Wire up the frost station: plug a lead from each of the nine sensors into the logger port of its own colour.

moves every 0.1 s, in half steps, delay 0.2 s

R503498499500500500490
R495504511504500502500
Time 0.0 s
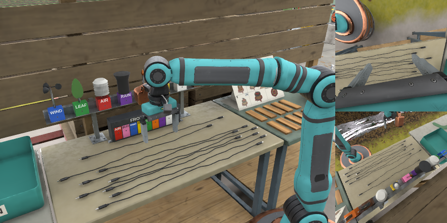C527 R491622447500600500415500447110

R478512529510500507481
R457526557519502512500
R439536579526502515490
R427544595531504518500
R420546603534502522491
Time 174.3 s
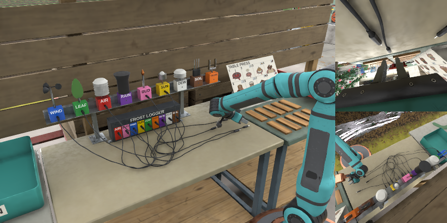C527 R605684575574557536456501590024

R504522500
R501510498
hold
R501500498
R501498498502500501476
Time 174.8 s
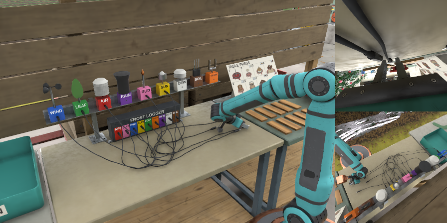C527 R606689575574558536456500590024

hold
hold
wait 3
R496474498500494500500
R490446497500486500500
R479408494500478500500
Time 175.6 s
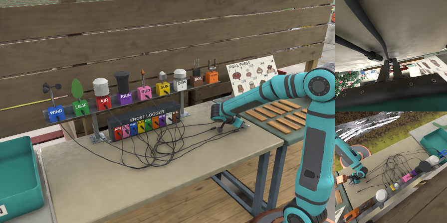C527 R606689575573558536456500590011

R467386490500472500500
R450376483500468500500
R437378479500466500500
R421388475502464501500
R407398471502464501500
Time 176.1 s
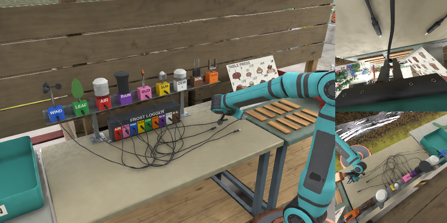C527 R599669573566558548441500580011

R397410465502464501500
R388420461500466500500
R381430460500466500500
R377438460500466500500
R372444460500466500500
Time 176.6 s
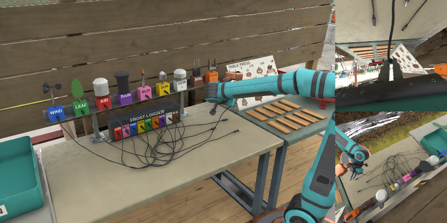C527 R578649566551557564422500562011

R370452460500466500500
R365460460499466502500
R363464459501466503500
R363468459501466503500
R361474460500466500500
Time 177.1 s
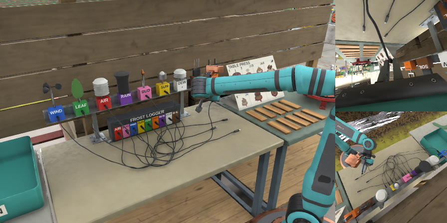C527 R550638558534557575409501541011

R360478462500466500500
R358480461499466502500
R360484462501466503500
R360486462499466502500
R358490461500466500500
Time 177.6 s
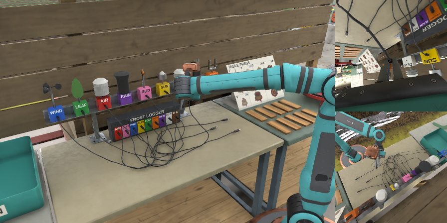C527 R520632549514557581401501517011

R358490461499466502500
R358490461501466503500
R359490464501468503500
R357492467499466502500
R359496477499464502500
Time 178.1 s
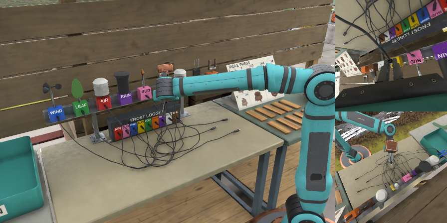C527 R489630540494557582400500492011

R365504501499462502500
R376512527501462503500
R395522556501464503500
R418530573501468503500
R443528572499476502500
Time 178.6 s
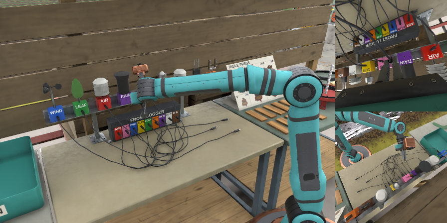C527 R460630539473558577406500467011

R462522561500482500500
R478512538
R493504519502494501500
hold
R504498500
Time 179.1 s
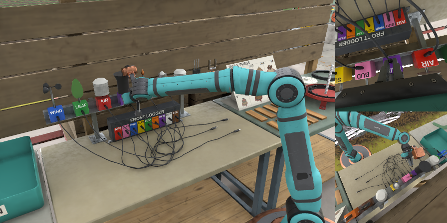C527 R449635551462558572412500453011

hold
hold
hold
R501498503
R498498508
R495498513
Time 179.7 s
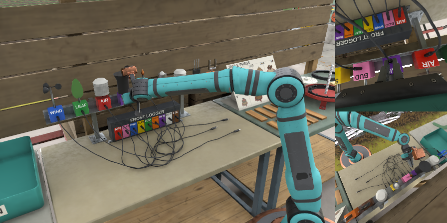C527 R449636552461557572412500452011

R494496517
R492498521
R490498524
R486500527
R488500523
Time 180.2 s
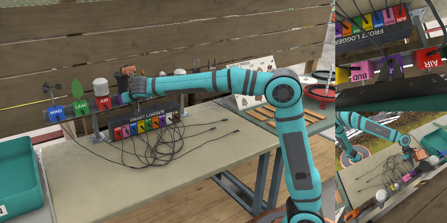C527 R447636555461557572412500452011

R490502520
hold
R494500508
R497498501
hold
R499498502
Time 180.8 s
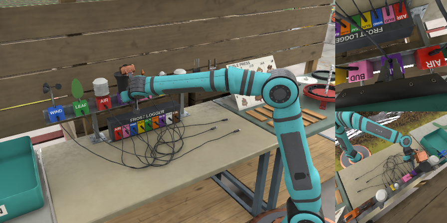C527 R446636557462558572412501453011

R499498502
hold
hold
R503496499500500500500
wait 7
R503496499500500500513
hold
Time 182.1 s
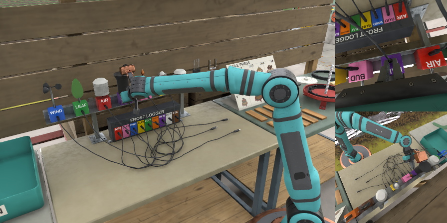C527 R446636557462558572412501453011

hold
hold
R506494496
R514486482501506503500
R525476464501514503500
R544462440501526503500
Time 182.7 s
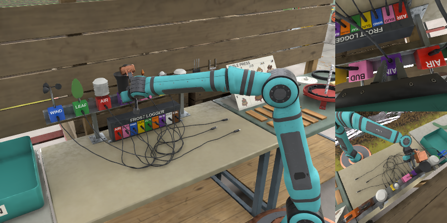C527 R447635556462558572412501453024

R562456426500534500500
R585460431500540500500
R600472445500544500500
R614490471500546500500
R622506490498548499500
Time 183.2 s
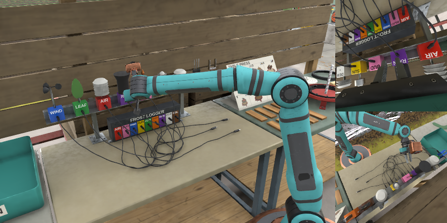C527 R460628543480557580403499476024

R629516503499548497500
R631520506499548497500
R631518506501546498500
R631520508500546500500
R632522509500548500500
